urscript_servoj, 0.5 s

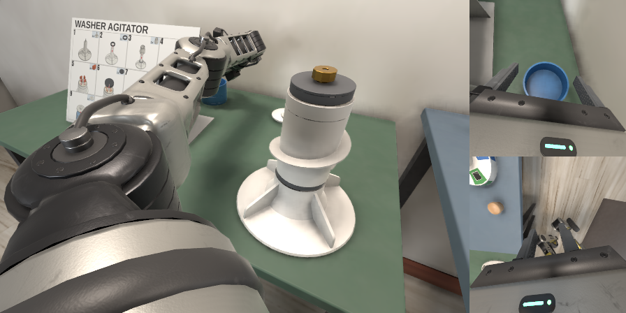R joints 117 50 -91 108 -67 103 93, 390 -204 184, -1 0 -100, -54 -84 1, 43. L joints 93 61 -110 26 -127 75 86, 367 815 83, -30 74 -60, 93 37 0, 110. Torso joints 177. Base. Head 63 38. Camera 79 77 362, 36 70 -62, 89 -45 0
servoj([2.0340, 0.8681, -1.5947, 1.8774, -1.1751, 1.7976, 1.6172]) # right
rq_move(155) # right
servoj([1.6264, 1.0670, -1.9255, 0.4489, -2.2181, 1.3019, 1.4991]) # left
rq_move(1) # left
set_torso([0.177])
set_base([0.000, 0.000, 0.0000])
set_head([1.0993, 0.6705])

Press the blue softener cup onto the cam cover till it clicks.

servoj([1.4992, 1.0105, -1.8985, 0.3334, -2.1595, 1.2192, 1.5068]) # left
set_base([0.000, 0.000, 0.0003])
